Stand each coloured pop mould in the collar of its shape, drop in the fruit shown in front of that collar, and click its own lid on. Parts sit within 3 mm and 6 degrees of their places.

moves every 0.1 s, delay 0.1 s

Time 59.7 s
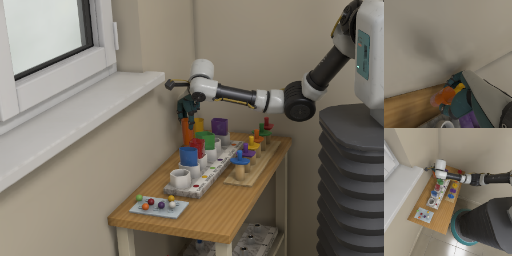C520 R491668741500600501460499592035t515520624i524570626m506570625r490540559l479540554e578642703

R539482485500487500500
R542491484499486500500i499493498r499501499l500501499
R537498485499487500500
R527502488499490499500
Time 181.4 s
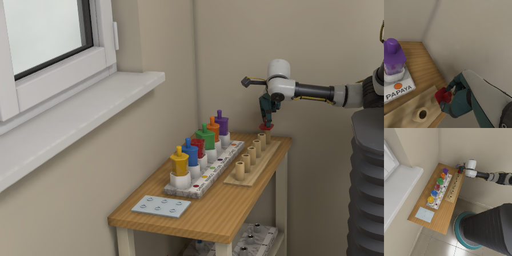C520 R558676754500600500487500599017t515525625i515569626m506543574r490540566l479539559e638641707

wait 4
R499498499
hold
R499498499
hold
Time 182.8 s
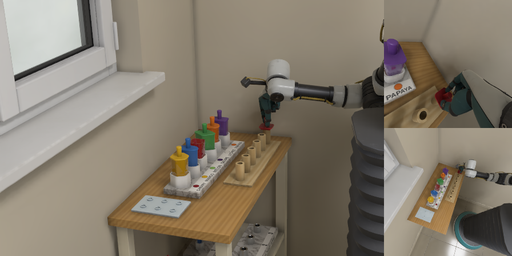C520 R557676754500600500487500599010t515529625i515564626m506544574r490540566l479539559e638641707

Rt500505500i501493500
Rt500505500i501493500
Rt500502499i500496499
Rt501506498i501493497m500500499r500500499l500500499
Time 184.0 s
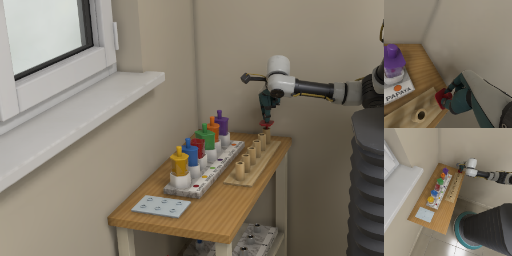C520 R557671754500600500487500599003t515533625i516558626m506544569r490540561l479539555e638640708

R496456495
R488454488m500500497r500501498l500501499
R477459479
R466469470
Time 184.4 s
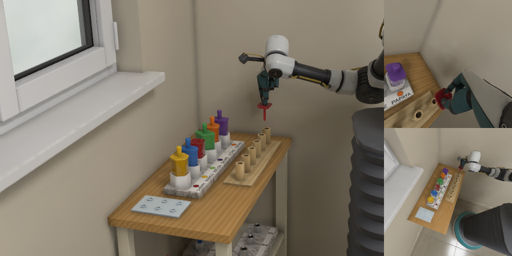C520 R555654752499600500488500599003t515533625i516558626m506544565r490541558l479541553e634635713

R459480464
R456488460500501499500
R456494460
R456497460
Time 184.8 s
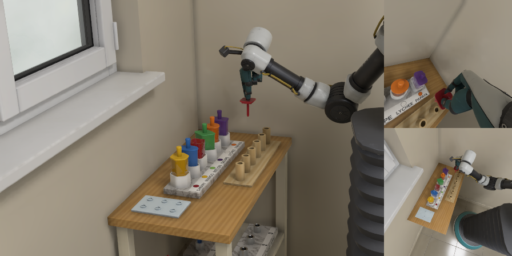C520 R538647738500600500488500599003t515533625i516558626m506544564r490542557l479541552e608642695

R457498460
R457498460500501501500
R457498461
R457499461
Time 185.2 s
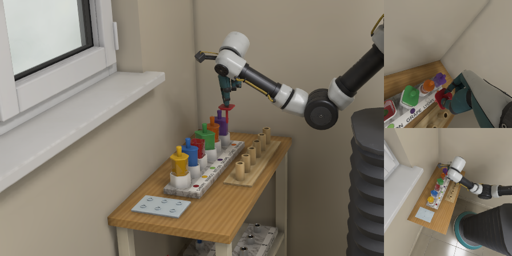C520 R520647722500600500489500599003t515533625i516558626m506544564r490542557l479541552e589640675

R458500461
R459502462500501500500
R465504467
R475507476
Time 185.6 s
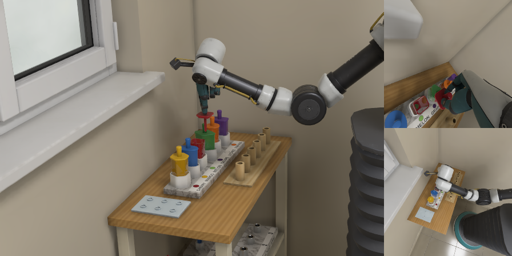C520 R503648707500600500490500600003t515533625i516558626m506544564r490542557l479541552e577632661

R486507486
hold
R500499498
hold
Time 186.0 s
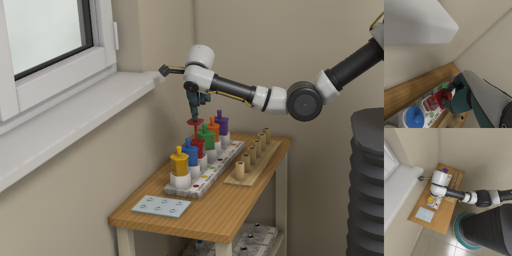C520 R498650702500600500490500600003t515533625i516558626m506544564r490542557l479541552e573627657

hold
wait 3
R502499499
hold
hold
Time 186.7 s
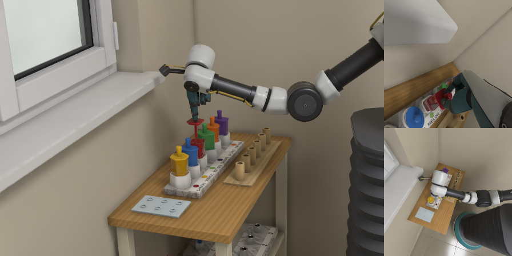C520 R498650702500600499490501600003t515533625i516558626m506544564r490542557l479541552e574628657

hold
R501503499501498500500
R501510498501496500500
R501520498
R500525498
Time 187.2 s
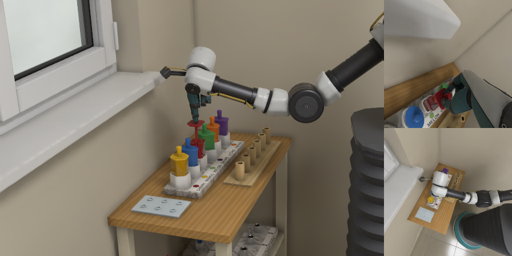C520 R498653702500600500488500599003t515533625i516558626m506544564r490542557l479541552e575629657

R501525499
R501522499
R501515499
R501512499
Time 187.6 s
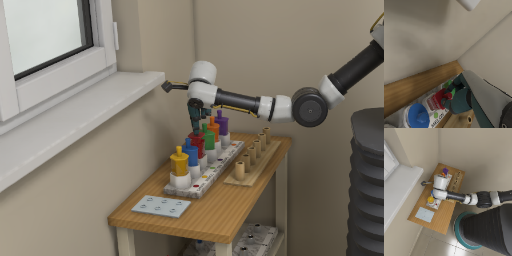C520 R498663702500600500487500599003t515533625i516558626m506544564r490542557l479541552e577632657

R501510499
R501510499
R501511499
R501514499
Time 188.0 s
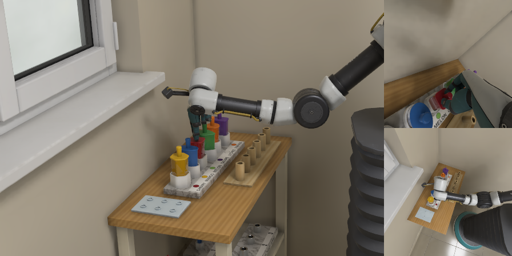C520 R498666702500600501487499599003t515533625i516558626m506544564r490542557l479541552e578633657

R501515499
R502516499499499499500
hold
R502515499
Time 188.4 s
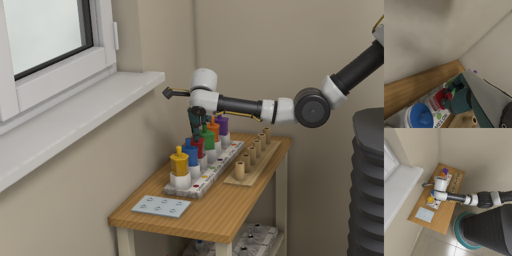C520 R498667702498600501487499599003t515533624i516557626m506544564r490542557l479541552e578633657

R501509498
R501502498
R501494498
R501487498
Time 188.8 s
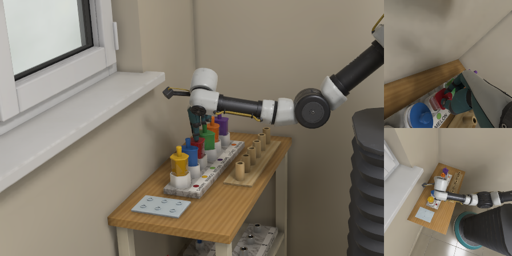C520 R498667702499600500486499599003t515533624i516557626m506544564r490542557l479541552e578633657

R501482498
R502480498
R502486498
hold
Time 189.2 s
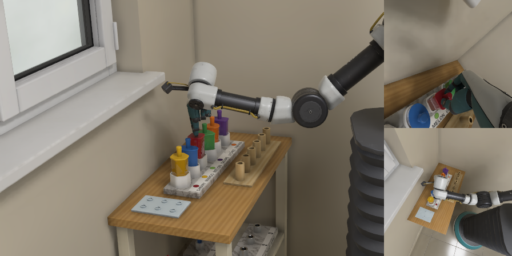C520 R498662702500600500486500599003t515533625i516558626m506544564r490542557l479541552e577632657

R501498499
hold
hold
R501505499
R501512499
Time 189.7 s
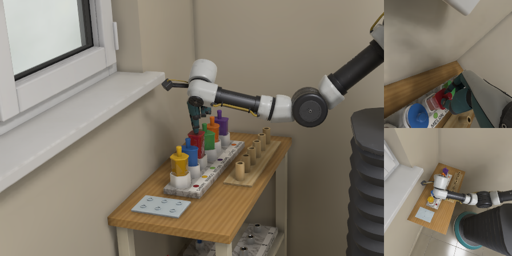C520 R498660702500600500486500599003t515533625i516558626m506544564r490542557l479541552e577632657

R501515499
R501512499
R501506499
R501502499
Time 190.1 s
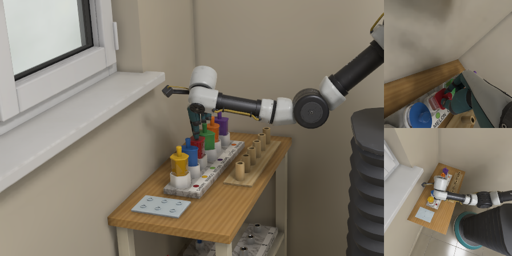C520 R498666702500600500486500599003t515533625i516558626m506544564r490542557l479541552e578633657

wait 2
R501499499t500506498i501493498r500501500
Rt500502499i500498499r500501500
R501498499t500499500i500501500r500499500
R501495499t500497500i499504500r500499500
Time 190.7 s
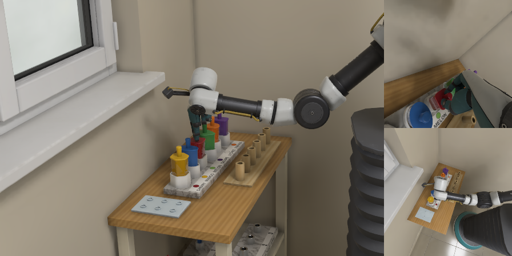C520 R498666702500600500486500599004t515532624i516558626m506544564r490542557l479541552e578633657

R501487499t500495500i499505500
R503478498t500484499i499519499m500499504r500500503l500498502
R512471494t500477500i499525500m500500504r500500504l501498503
R523469490t500483500i500520500m500500504r500499503l500499505
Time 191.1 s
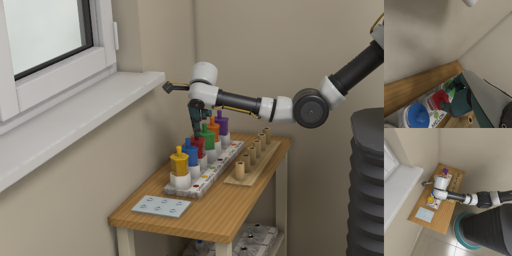C520 R499661702500600500486500599019t515522624i515569626m506543566r490541559l478540553e578632657

R534466486m500500506r500500502l500500504
R540465484m500500506r500500502l500500503
R542466483r500500502
R539469484l500500502
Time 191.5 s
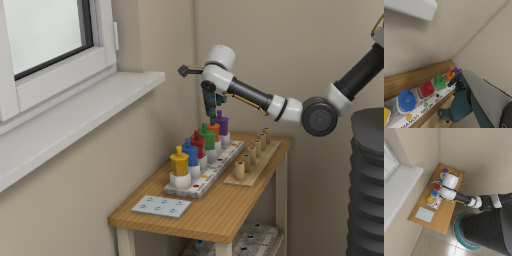C520 R512648697499600500486500599040t515509624i515584626m506544573r491541562l478539558e582637652

R532475487r499500502
R523482490
R513489495r500500502
Rl501500500
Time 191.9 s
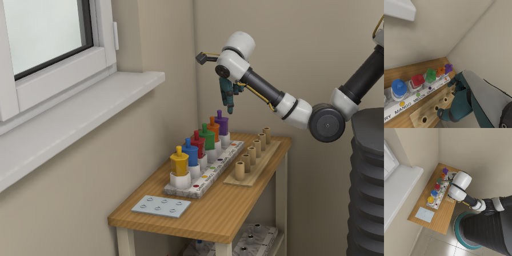C520 R523640692499600500486500599040t515509624i515584626m506544574r490541564l478539560e586640647

hold
hold
hold
R501498498
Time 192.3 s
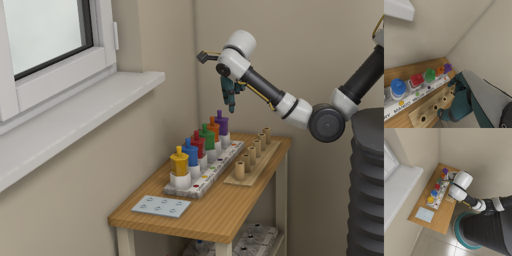C520 R524639693500600500486500599040t515509624i515584626m506544574r490541565l479539560e586640646

hold
hold
hold
hold
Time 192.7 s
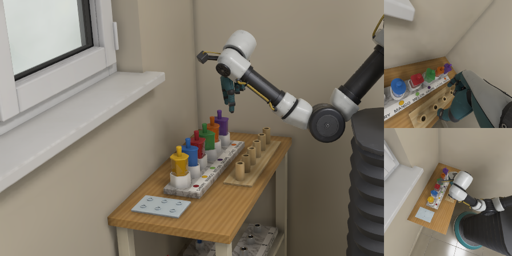C520 R524639692500600500486500599040t515509624i515584626m506544574r490541565l479539560e586640646

hold
hold
hold
hold
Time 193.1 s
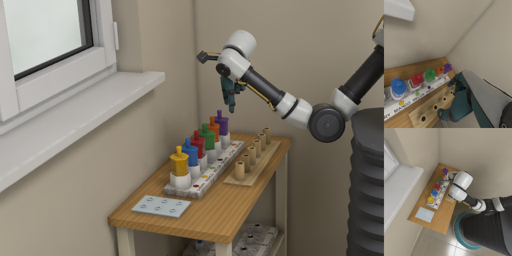C520 R524639692500600500486500599040t515509624i515584626m506544574r490541565l479539560e586640646

done
